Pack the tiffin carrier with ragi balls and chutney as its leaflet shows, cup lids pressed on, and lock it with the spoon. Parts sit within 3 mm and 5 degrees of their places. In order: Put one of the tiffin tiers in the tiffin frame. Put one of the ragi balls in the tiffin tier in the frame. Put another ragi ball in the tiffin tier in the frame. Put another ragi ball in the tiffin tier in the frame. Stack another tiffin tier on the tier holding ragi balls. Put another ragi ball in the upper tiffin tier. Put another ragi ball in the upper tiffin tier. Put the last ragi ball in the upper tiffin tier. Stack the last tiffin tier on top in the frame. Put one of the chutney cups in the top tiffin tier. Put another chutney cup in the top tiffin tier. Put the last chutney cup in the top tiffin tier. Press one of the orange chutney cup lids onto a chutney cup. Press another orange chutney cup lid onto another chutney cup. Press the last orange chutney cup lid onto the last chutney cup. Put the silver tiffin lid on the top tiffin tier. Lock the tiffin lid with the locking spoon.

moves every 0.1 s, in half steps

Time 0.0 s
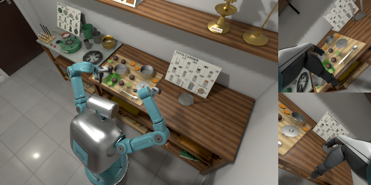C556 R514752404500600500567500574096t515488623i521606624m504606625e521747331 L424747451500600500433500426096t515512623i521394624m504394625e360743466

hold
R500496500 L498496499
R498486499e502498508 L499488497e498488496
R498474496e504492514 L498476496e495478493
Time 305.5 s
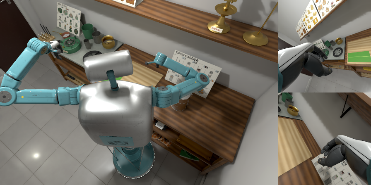C556 R524730461500599510519490598017t515530625i521562626m504562626e584706400 L367676443499599514509514401036t515478624i521428626m504427625e332660356

R447602500494524499500t501508498i500492498m500496499e447556541
R447602495496522500500t500502500i500498500m500498500
R449602489496520500500t500506498i500496498m500498499
R449600484496518500500t501515495i499491497m500495498
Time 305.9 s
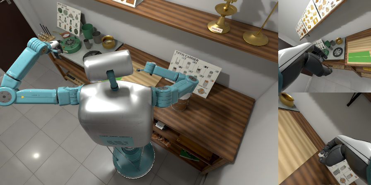C556 R513752459502600506534494594009t515534623i521557624m504560625e573719407 L367676443499599514509514401036t515478624i521428626m504427625e332659356

R448600477497518501500t499500500i500501500m500499500
R449600473497516501500t500505499i500498500m500497500
R449598468496514502500t499492503i501507502m500503501e451552493
R451596465496512502500t500495502e453548489
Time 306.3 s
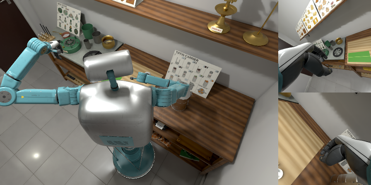C556 R502772453501600503544497590006t515537623i521557625m504559625e561732407 L367676443499599514509514401036t515478624i521428626m504427625e332659356

R453596461497512501500e452550484
R451598460497512501500e447552479
R450596462499512502500e447548476
R452594463499512502500e445544475
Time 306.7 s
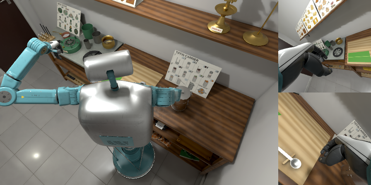C556 R492793445501600501552498585012t515533624i521560625m504560625e550742403 L367676443499599514509514401036t515478624i521428626m504427625e332660356

R455586465499510502500e449538475
R462572469496508502500e455530478
R479542481499506502500e473516487
R492516493
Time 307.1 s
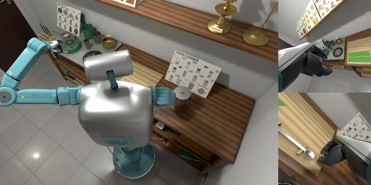C556 R486805440500600500557500582012t515533624i521560625m504560625e541748399 L367676443499599514509514401036t515478624i521428626m504427625e332660356

hold
hold
hold
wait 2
R502518501
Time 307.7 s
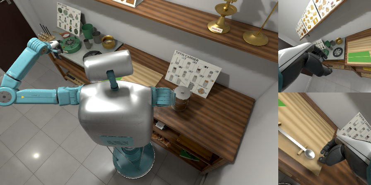C556 R486806440500600501557500582012t515533624i521560625m504560625e541748399 L367676443499599514509514401036t515478624i521428626m504427625e332660356

R502534501
R500542500
R500538500
R501530498
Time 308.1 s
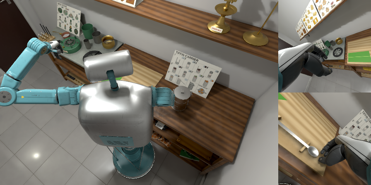C556 R486814440500600500557500582012t515533624i521560625m504560625e540750397 L367676443499599514509514401036t515478624i521428626m504427625e332660356

R501520498499500502500
R500510500
hold
hold
R500502500
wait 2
R493496505
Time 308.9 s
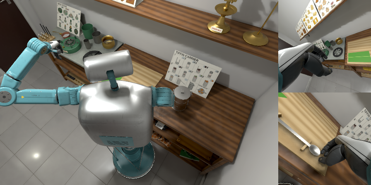C556 R486816440499600500557501582012t515533624i521560625m504560625e539750396 L367676443499599514509514401036t515478624i521428626m504427625e332660356

R484492512
R478492515
R478496515
R478498515
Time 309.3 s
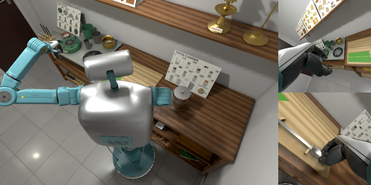C556 R482815443499600500557501582012t515533624i521560625m504560625e535750398 L367676443499599514509514401036t515478624i521428626m504427625e332660356

R480500514
R486500508
hold
hold
